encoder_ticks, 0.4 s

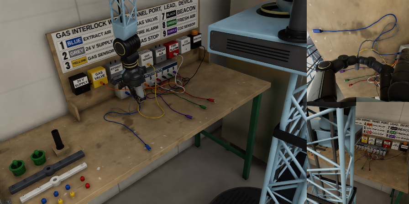R joints -39 59 -12 116 25 6 22, 558 228 152, 8 -10 -99, 96 -25 11, 0, tips 0 -14 158, 30 121 160, 0 10 160, -30 126 156. Torso joints 831. Base. Camera -261 834 757, 65 -55 -53, -69 -72 -9
1610,2716,1916,3365,2333,2114,2303,0,0,-14,158,30,121,160,0,10,160,-30,126,156,831,0,0,2048

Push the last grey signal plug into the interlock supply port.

1655,2693,1959,3292,2139,2136,2088,0,0,-10,156,30,122,159,0,4,158,-30,126,156,831,0,0,2048
